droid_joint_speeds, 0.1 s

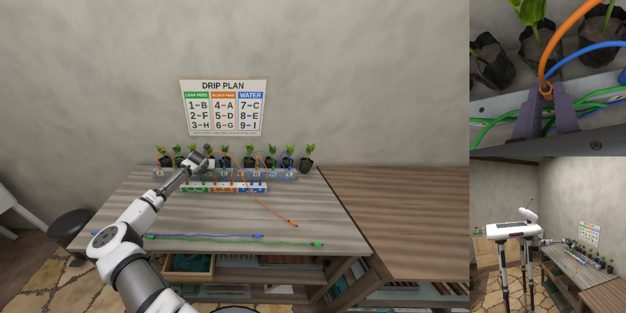R joints -60 79 86 87 -57 -53 -32, 945 152 898, 71 -2 -70, -2 -100 1, 15. Torso joints 626. Base. Head 0 34. Camera 258 0 1436, 83 0 -56, 0 -100 0

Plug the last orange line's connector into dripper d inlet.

[0.01, -0.06, 0.03, -0.03, 0.05, 0.04, 0.01, 1.00, 0.000, 0.000, 0.000, 0.00, 0.00, 0.00]
